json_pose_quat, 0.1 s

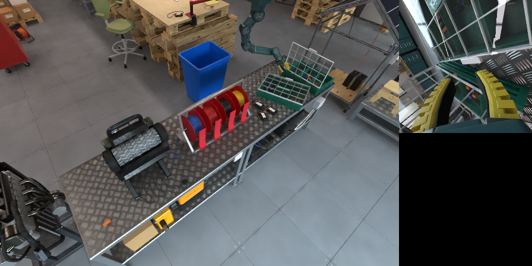R 318 239 183, 67 26 -70, -70 -11 -71, 41. Base. Camera 1233 -1569 1492, -49 37 -79, 61 80 0
{"arm": {"position": [0.318, 0.239, 0.183], "rotation": [0.337, -0.718, 0.576, -0.196], "gripper": 0.041}, "base": [0.000, 0.000, 0.000]}

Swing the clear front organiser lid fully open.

{"arm": {"position": [0.317, 0.245, 0.165], "rotation": [0.347, -0.742, 0.527, -0.226], "gripper": 0.040}}
